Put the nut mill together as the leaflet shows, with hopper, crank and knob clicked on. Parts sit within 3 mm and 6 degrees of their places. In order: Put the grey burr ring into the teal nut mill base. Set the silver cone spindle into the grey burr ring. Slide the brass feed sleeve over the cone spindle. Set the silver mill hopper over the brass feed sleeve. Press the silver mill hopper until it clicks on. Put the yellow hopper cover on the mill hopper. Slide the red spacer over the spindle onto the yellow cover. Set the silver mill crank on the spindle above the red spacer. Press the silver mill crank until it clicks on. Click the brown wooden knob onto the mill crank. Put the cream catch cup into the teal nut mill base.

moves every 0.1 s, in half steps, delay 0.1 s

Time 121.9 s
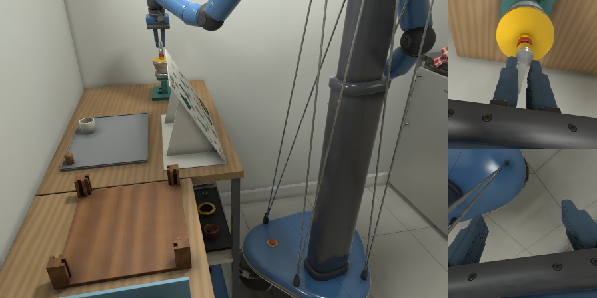C529 R630681587496599509534492594094e651565529 L430591639498599516401500486002e488552577

hold
L500506500
L498512499
L498518499
L500522500
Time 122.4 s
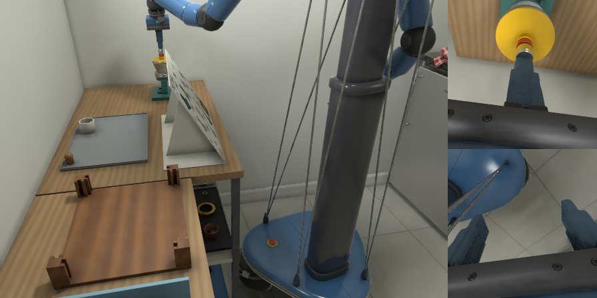C529 R630681587496599509534492594094e651565529 L429593639498599516401500486000e488552577

L500530500500500497500
L500540500
L498550499
L498556499
R495498503 L498558499497500495500
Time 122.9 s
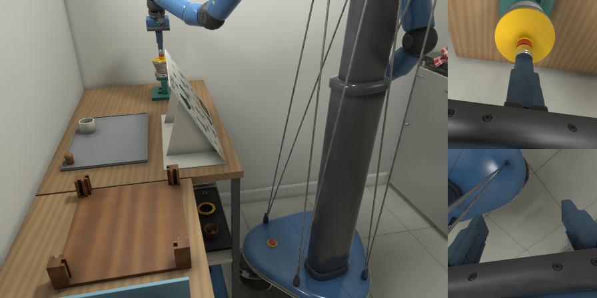C529 R630681586496599510534492594094e651565529 L429593639497598517401500486000e487551577

hold
hold
L500548500
L500536500497500497500
L500526500498500499500
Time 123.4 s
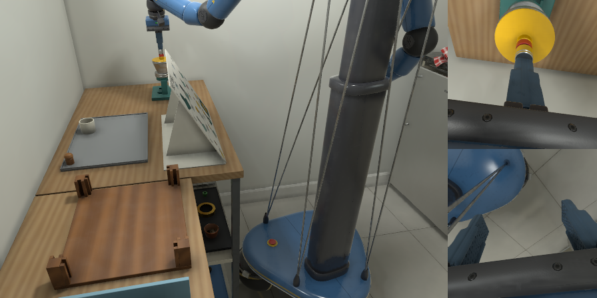C529 R630681586496599510534492594094e651565529 L429593639498599516401500486000e487551577

L500516500
L502508501
L502496501500500500500
L500474500
L500454500502502501500
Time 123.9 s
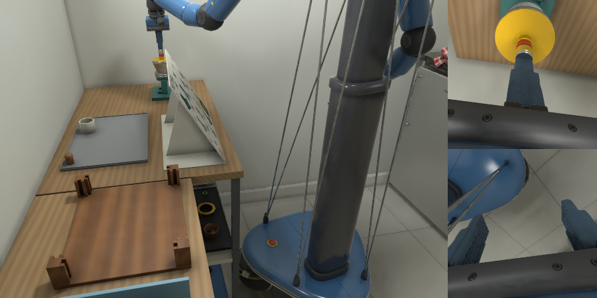C529 R629681587497600509534492594094e651565529 L429592639498599516401501486000e488552577

L499456494497508500500
L497468485493516499540
L491488470490524500540
L484510456487530500540
L479518450484532500540
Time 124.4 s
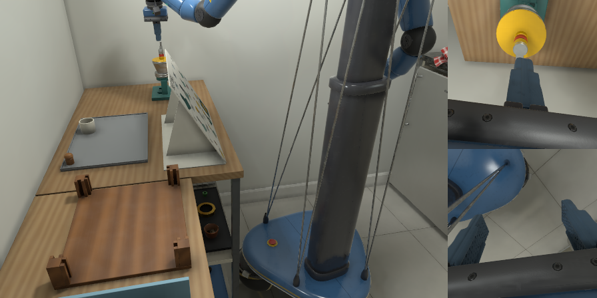C529 R630681587496599509534492594094e651565529 L428585633500600509400500503008e485549577

L476516447483534502540
L478512448485536503527
L478510451483536505500
L478510451485534506500
L477508453485534506500
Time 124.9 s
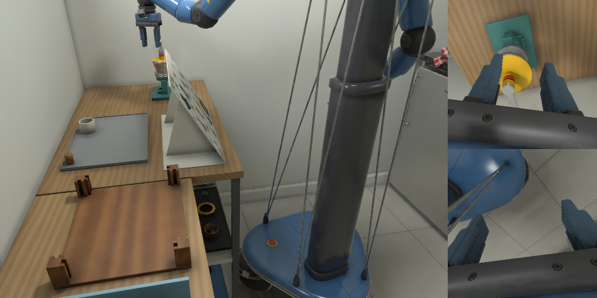C529 R630681587496599509534492594094e651565529 L422588620498600495406500533049e483550574

L478504451484536507500
L479500450485536509500
L482496449488534508500
L485494452488532508500
L490494461491526508500
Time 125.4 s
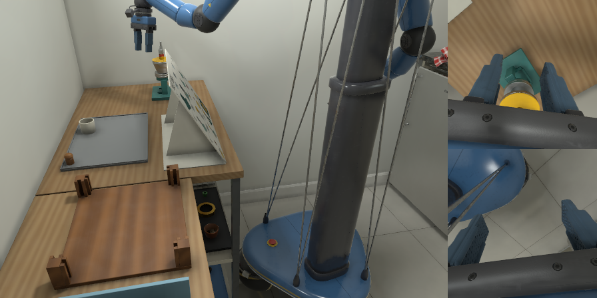C529 R630681587496600509534492594094e651565529 L416589607488598485422500562049e485554570

L496496471492518506500
L499496486495510503500
hold
hold
L500500500
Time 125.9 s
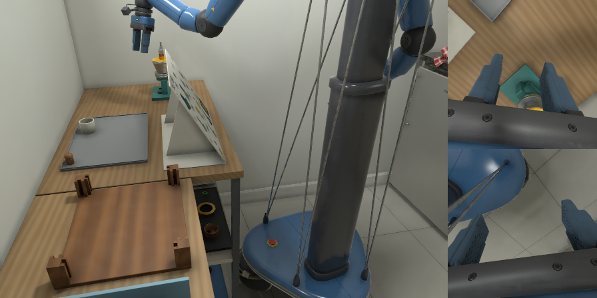C529 R630681587496599509534492594094e651565529 L415588602482597482430500571049e487556568

B499500500
B495501500
B486502500
B476503501
B466504501
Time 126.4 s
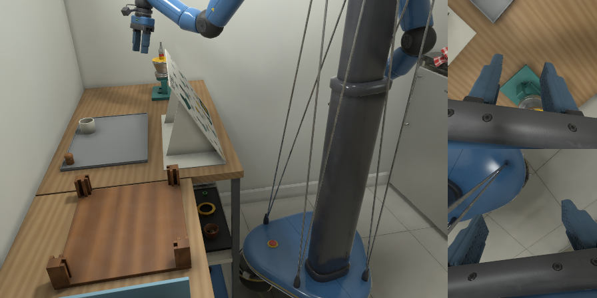C529 R630681584497600509534493594094e652565524 L416588599482597481430501571049e488556563

B457505501
B449507501
B444508502
B440508502
B436508501
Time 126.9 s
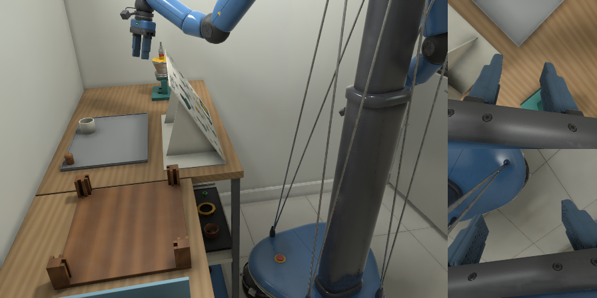C529 R636681557496600509533492594094e658565496 L421588571482597482429500570049e494556534

B434508501
B434508502
B434508502
B437508502
B441508501
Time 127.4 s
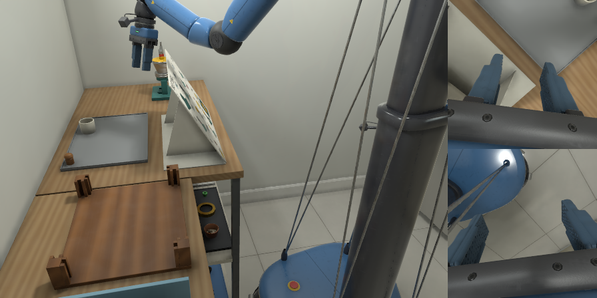C529 R645681518496599509533492594094e667565461 L431588530482597482429500570049e503556498

B446507501
B453506501
B461505501
B469504501
B478503501
